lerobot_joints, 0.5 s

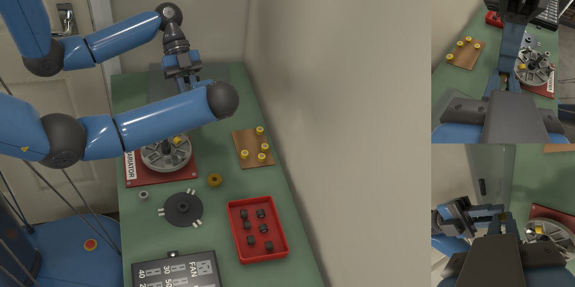R joints -35 34 58 45 -88 5, 455 236 127, -35 61 -71, 35 -61 -71, 14. L joints 36 -3 103 55 -100 -85, 443 258 113, 41 -70 -59, -86 -50 0, 19. Torso joints 777. Base. Camera 603 -538 908, -7 64 -76, 99 16 3
{"right_j1.pos": -34.7, "right_j2.pos": 34.1, "right_j3.pos": 58.0, "right_j4.pos": 44.8, "right_j5.pos": -88.2, "right_j6.pos": 4.8, "right_grip.pos": 15, "left_j1.pos": 35.9, "left_j2.pos": -3.2, "left_j3.pos": 103.3, "left_j4.pos": 54.5, "left_j5.pos": -100.5, "left_j6.pos": -85.0, "left_grip.pos": 20, "t1.pos": 776.9, "forward.pos": 0.0, "left.pos": 0.0, "turn_left.pos": 0.0}

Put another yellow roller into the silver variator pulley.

{"right_j1.pos": -34.5, "right_j2.pos": 33.7, "right_j3.pos": 59.5, "right_j4.pos": 44.7, "right_j5.pos": -89.0, "right_j6.pos": 5.3, "right_grip.pos": 0, "left_j1.pos": 36.8, "left_j2.pos": -3.3, "left_j3.pos": 103.7, "left_j4.pos": 54.8, "left_j5.pos": -101.1, "left_j6.pos": -85.6, "left_grip.pos": 36, "t1.pos": 776.9, "forward.pos": 0.0, "left.pos": -0.1, "turn_left.pos": 0.0}
